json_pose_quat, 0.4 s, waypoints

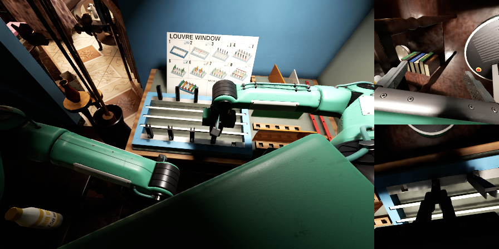R 412 -277 120, -1 0 -100, 49 87 0, 17. L 298 65 90, 16 46 -87, -66 -61 -44, 110. Base. Head -24 56. Camera 121 -31 712, 52 -23 -83, -40 -92 0
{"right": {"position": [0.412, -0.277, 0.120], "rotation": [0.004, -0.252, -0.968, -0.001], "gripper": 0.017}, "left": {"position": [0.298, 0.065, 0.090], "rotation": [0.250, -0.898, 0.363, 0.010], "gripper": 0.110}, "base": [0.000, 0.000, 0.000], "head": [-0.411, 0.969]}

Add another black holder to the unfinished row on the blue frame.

{"right": {"position": [0.411, -0.278, 0.109], "rotation": [0.003, -0.252, -0.968, -0.002], "gripper": 0.000}, "head": [-0.412, 0.968]}
